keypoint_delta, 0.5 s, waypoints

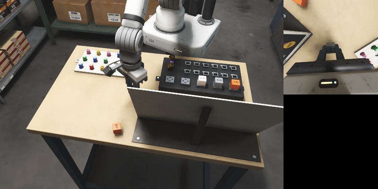R -43 614 550, 0 100 0, -67 0 74, 27. Base. Camera 679, -1 76 65, 100 2 0

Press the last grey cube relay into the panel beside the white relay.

R621457525471500515527500486
